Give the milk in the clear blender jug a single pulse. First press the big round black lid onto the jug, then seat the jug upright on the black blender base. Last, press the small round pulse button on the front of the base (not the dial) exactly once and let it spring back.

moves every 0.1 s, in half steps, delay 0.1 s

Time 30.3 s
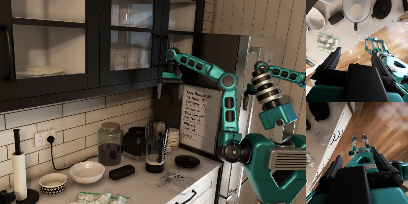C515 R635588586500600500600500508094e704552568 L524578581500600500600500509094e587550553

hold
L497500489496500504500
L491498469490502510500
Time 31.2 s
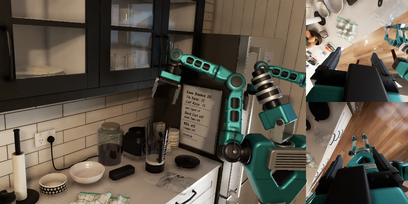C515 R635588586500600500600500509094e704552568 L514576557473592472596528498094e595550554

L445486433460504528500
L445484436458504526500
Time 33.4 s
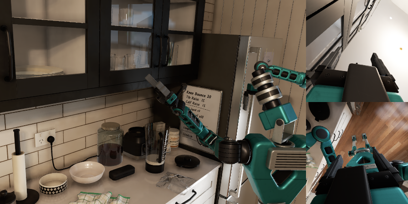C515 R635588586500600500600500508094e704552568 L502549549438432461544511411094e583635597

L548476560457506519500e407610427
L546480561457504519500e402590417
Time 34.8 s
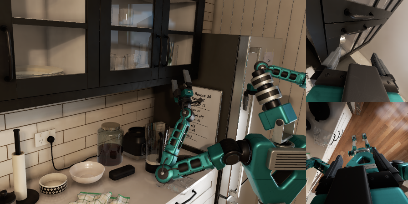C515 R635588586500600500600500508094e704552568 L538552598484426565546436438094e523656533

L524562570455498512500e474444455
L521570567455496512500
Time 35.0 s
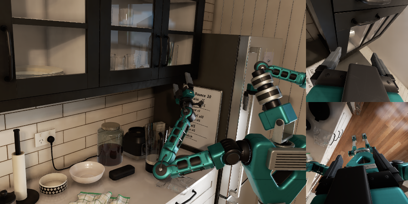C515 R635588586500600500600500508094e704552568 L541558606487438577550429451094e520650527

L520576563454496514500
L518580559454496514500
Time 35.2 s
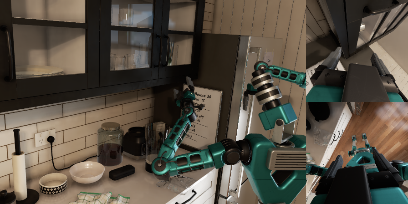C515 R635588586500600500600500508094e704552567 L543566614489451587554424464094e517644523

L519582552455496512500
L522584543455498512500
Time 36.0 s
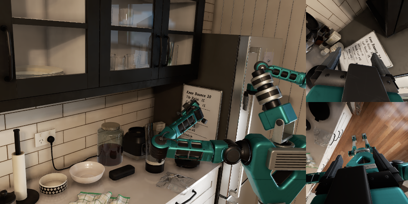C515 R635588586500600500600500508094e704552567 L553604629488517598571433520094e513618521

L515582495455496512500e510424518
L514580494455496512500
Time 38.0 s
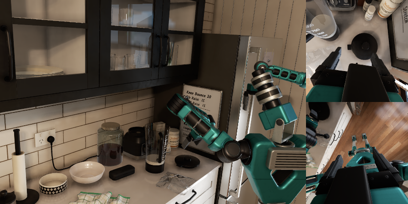C515 R635588586500600500600500508094e704552568 L563657622467583545580500559089e533578552

L502536524503524500500
L503546531504530501500
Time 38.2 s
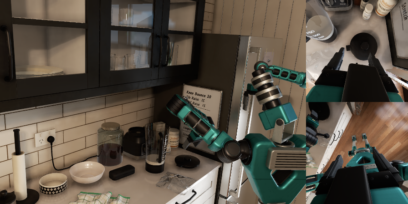C515 R635588586500600500600500508094e704552568 L563660624470583548584500554071e532579553

L505550535504534501500
L506552534504536501500
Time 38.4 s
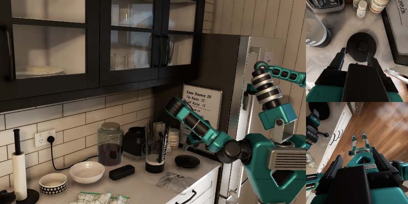C515 R635588586500600500600500508094e704552568 L563666628475582552590500543068e531582555

L506552534504536501500
L505550532504534501500
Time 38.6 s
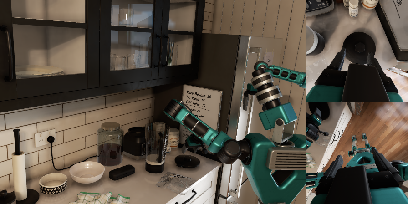C515 R635588586500600500600500508094e704552568 L564672632483581556595500530068e530586557

L503546531504528501500
L502542530504522501500
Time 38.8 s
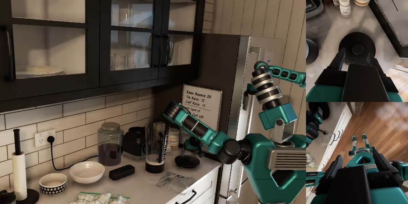C515 R635588586500600500600500508094e704552568 L564677635489580559598500518068e529589559

L502536527503514500500
L500530523
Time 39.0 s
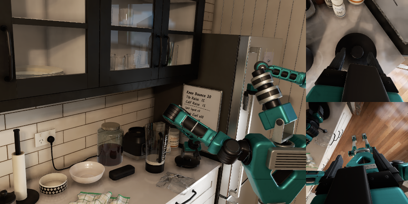C515 R635588586500600500600500508094e704552568 L565682638493579561599500511068e529592561

L500522517
L499518513
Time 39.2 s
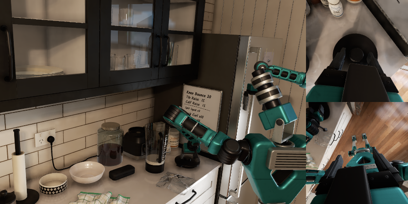C515 R635588586500600500600500508094e704552568 L565685641494579561600500509068e530595564

L499510507
hold
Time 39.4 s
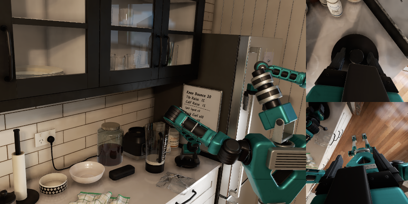C515 R635588586500600500600500508094e704552568 L565687642494579561600500509068e531596566

hold
L500500500500502500460
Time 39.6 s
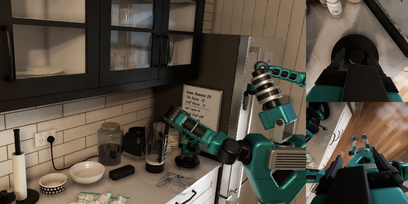C515 R635588586500600500600500508094e704552568 L565687642494579561600500510068e531596566

L500500500500502500460
L500500500500500500460
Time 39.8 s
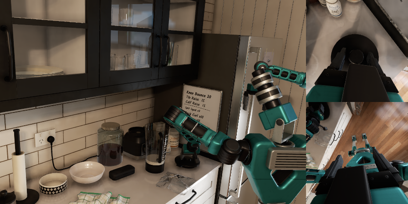C515 R635588586500600500600500508094e704552568 L565687642495579561600500509062e531596566

L500500500500500500460
L500500500500500500460
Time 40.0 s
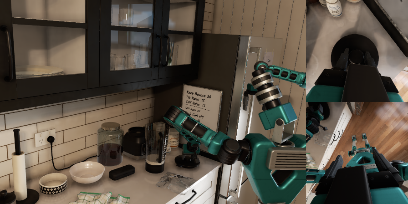C515 R635588586500600500600500508094e704552568 L565687642495579561600500509047e531596566

L500500500500500500490
L500498500500500500490
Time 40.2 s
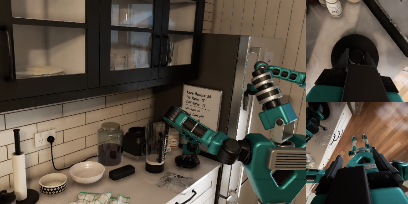C515 R635588586500600500600500508094e704552568 L565687642495579561600500509046e531596566

L500488500500500500490
L500472500
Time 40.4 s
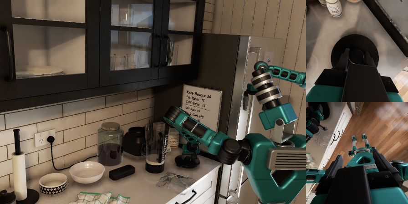C515 R635588586500600500600500508094e704552568 L565686642495579561600500509046e531596566

L497450500500496500500
L494430497500492500500
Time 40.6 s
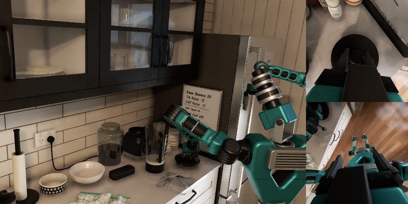C515 R635588586500600500600500508094e704552568 L565682642495579561600500509046e531594565

L490412496500486500500
L486402495500478500500
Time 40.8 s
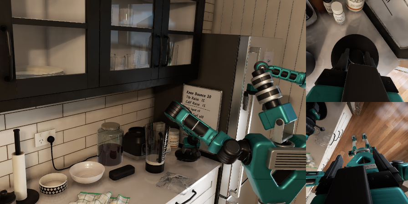C515 R635588586500600500600500508094e704552568 L564674642492579561599500513046e531589562

L484398493500476500500
L484396493499476501500
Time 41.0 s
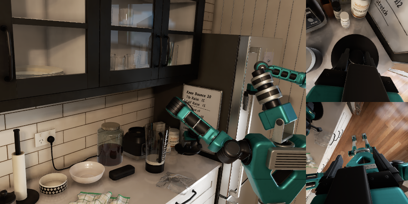C515 R635588586500600500600500508094e704552568 L562662641487579560598499522046e532583557

L486396495499476501500
L486396495501476501500e504478470
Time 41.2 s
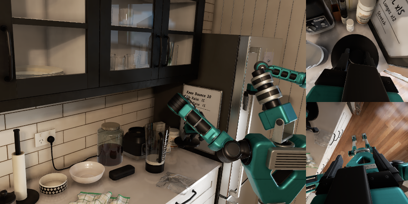C515 R635588586500600500600500508094e704552568 L560651640481579558595500531046e534577553

L483396495501476501500e497490475
L481398493500476500500
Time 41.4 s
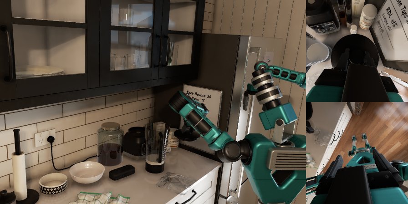C515 R635589586500600500600500508094e704552568 L559639640476579557592500539046e534575550

L483398495500478500500
L480402492500478500500e507486490
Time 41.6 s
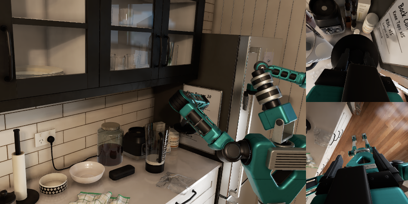C515 R635588586500600500600500508094e704552568 L557628639471579554588500547046e535572547

L466424484500476500500e496500487
L447450477500478500500e493500479
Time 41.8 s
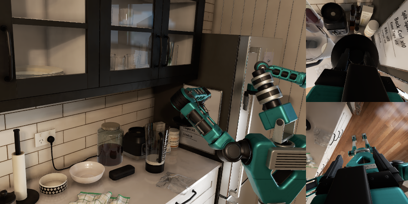C515 R635588586500600500600500509094e704552568 L554617638467579552584500555046e536570546

L432470470501478501500e484508471
L420486465501478501500
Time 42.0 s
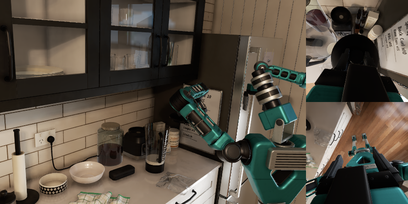C515 R635588586500600500600500508094e704552568 L547612635463579549579500561046e535571543

L412496462500480500500
L412498462499480501500
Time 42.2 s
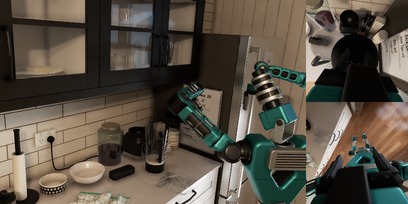C515 R635588586500600500600500508094e704552568 L538612631459579546574499568046e532573539

L413498461499478501500
L416498461500478500500
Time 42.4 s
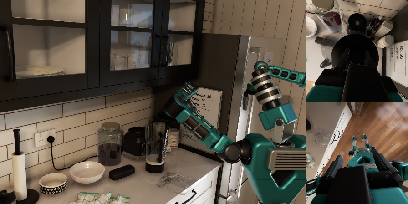C515 R635588586500600500600500508094e704552568 L528612626455579542568500573046e529576535

L423502465500482500500
L434506470499486501500
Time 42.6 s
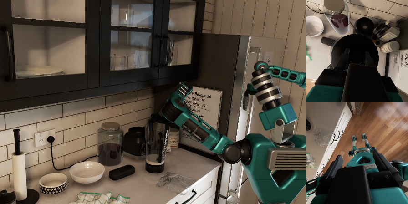C515 R635588586500600500600500508094e704552568 L519612622452579538562500578046e526579532

L461514482499490501500
L487522493
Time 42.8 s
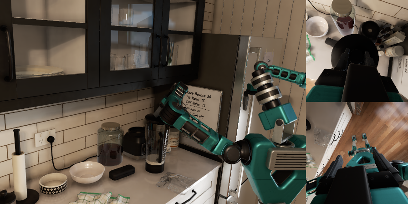C515 R635588586500600500600500508094e704552568 L512613619450579536558500581046e524581529

L499526499
L501522501
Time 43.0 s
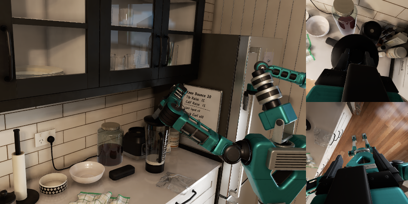C515 R635588586500600500600500508094e704552568 L511615619449579535557500582046e523583529

L501512501
hold
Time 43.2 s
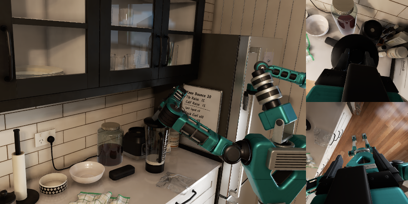C515 R635588586500600500600500508094e704552568 L511618619450579535557500582046e522584529

hold
hold
